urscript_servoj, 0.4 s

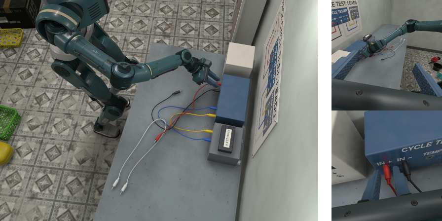R joints 80 25 -102 74 -148 49 80, 689 -132 875, 77 0 -63, 0 -100 0, 25. L joints 29 40 20 122 -66 89 -33, 372 218 1183, 26 -94 -22, -96 -22 -20, 110. Torso joints 383. Base. Camera 659 -950 2043, -12 47 -88, 97 23 -1
servoj([1.3912, 0.4314, -1.7814, 1.2941, -2.5875, 0.8552, 1.3911]) # right
rq_move(197) # right
servoj([0.5028, 0.6913, 0.3548, 2.1220, -1.1467, 1.5589, -0.5822]) # left
rq_move(0) # left
set_torso([0.383])
set_base([0.000, 0.000, 0.0000])

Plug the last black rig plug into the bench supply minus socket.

servoj([1.4256, 0.4707, -1.7952, 1.3868, -2.5832, 0.8987, 1.4168]) # right
servoj([0.4964, 0.6886, 0.3573, 2.1240, -1.1480, 1.5596, -0.5858]) # left
set_torso([0.385])
set_base([0.000, 0.000, 0.0003])
